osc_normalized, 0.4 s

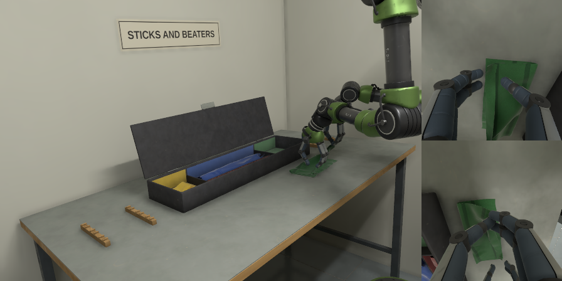R 409 -114 892, 0 0 -100, -100 -3 0, 0, tips 0 -2 145, 12 4 146, -12 3 148. L 394 86 852, 0 0 -100, 100 9 0, 30, tips 0 24 145, 12 -23 146, -12 -23 146. Base. Camera -291 1261 1295, 72 -65 -24, -68 -72 -8

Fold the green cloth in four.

[-0.001, 0.001, 0.003, 0.061, -0.010, 0.001, 1.00, 0.000, 0.000, 0.000, 0.000, 0.000, 0.000, 0.000, 0.000, 0.000, 0.035, -0.052, 0.031, -0.057, -0.002, -0.014, 0.53, 0.000, 0.000, 0.000, 0.000, 0.000, 0.000, 0.000, 0.000, 0.000, 0.000, 0.000, 0.000]
